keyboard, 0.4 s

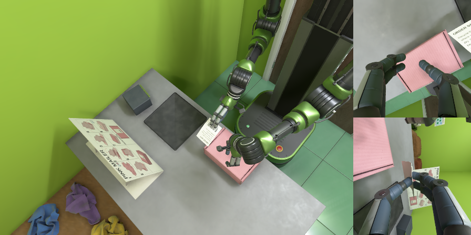R 44 1120 498, -60 33 -73, -24 -94 -23, 0, tips 0 -7 144, 12 6 146, -12 6 146. L 95 1129 340, -22 97 -11, -13 8 99, 27, tips 0 23 145, 12 -21 147, -12 -21 147. Base. Camera 1304, -10 90 43, 99 12 0

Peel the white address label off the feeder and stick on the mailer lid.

R> d55 f4 s55 q1
